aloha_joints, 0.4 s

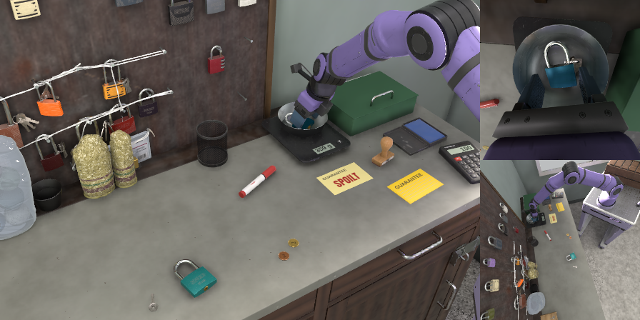R joints 41 58 -12 76 30 30 142, 791 -657 62, 30 -19 -94, -51 -86 1, 61. Camera 683 551 876, 18 -75 -63, -97 -24 1
[0.713, 1.004, -0.202, 1.320, 0.519, 0.526, 2.473, 0.64]

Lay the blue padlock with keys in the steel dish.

[0.755, 0.843, -0.146, 1.478, 0.538, 0.455, 2.408, 1.00]
